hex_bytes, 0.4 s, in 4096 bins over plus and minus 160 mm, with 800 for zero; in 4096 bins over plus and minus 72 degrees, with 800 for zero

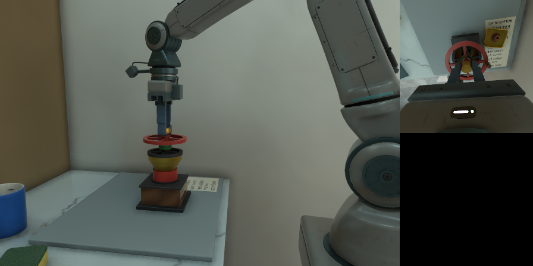R -90 107 682, 0 100 0, 17 0 99, 27. Camera 316, 0 17 99, 100 -1 0

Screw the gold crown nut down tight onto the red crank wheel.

7FF7F980E7FE7FB96CFF7
